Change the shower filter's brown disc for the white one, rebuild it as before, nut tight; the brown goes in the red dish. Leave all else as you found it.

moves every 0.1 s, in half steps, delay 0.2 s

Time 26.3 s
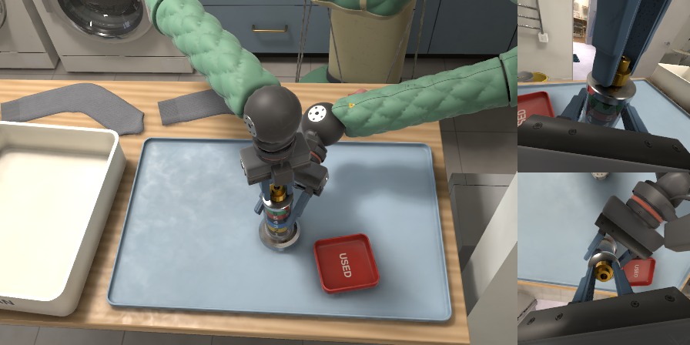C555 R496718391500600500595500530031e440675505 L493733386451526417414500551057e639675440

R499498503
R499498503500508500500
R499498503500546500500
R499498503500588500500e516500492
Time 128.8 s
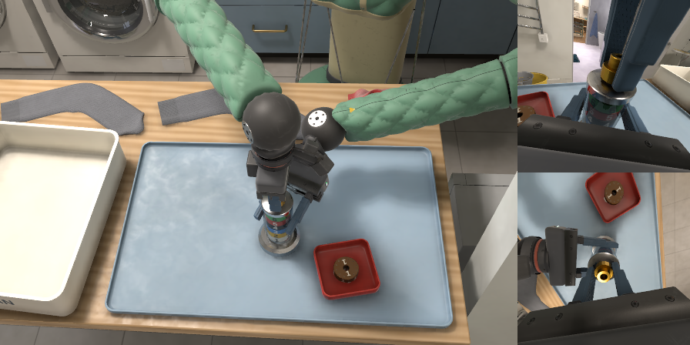C555 R496718388500600500475500403030e445661505 L493733382451526417414500550057e638676440

R499494503500612500500
R499494503500612500500
R499494503500610500500
R499494503500608500500e526496490
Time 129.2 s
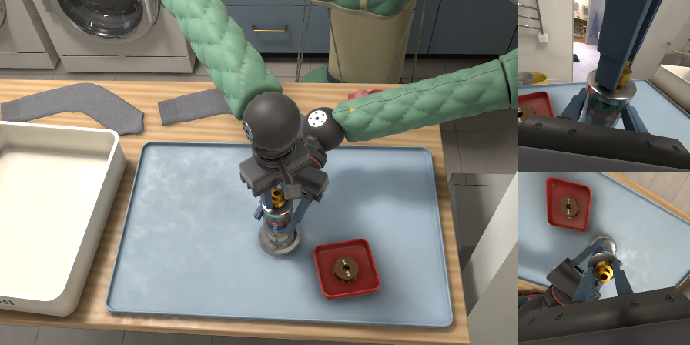C555 R496718388500600500411500455030e447657506 L493733382451526417414500550057e638676440

R499494503502608499500
R499494503502610499500
R499494503500610500500
R499494503500612500500e528494490
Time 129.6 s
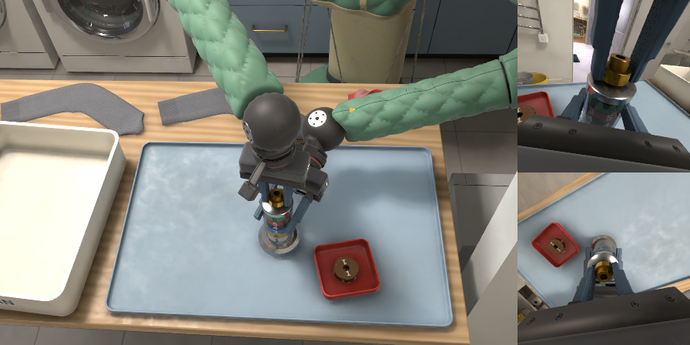C555 R496718388500600500406500535030e449653506 L493733382451526417414500550057e638676440

R499494503500612500500
R499494503500610500500
R499494503500608500500
R499494503501612502500
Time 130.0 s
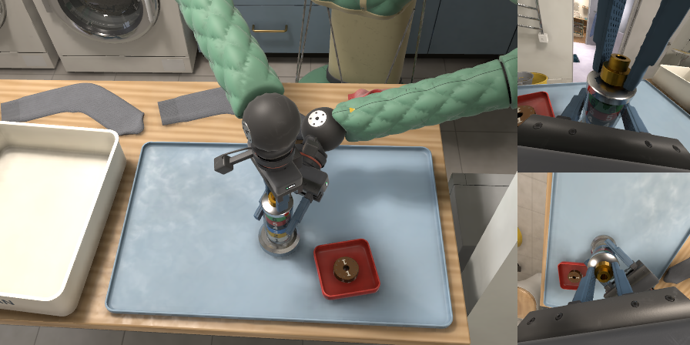C555 R496718388500600500464500593030e452648507 L493733382451526417414500550057e638676440

R499494503501610502500e537494490
R499494503500610500500
R499494503500604500500
R499494503500562500500
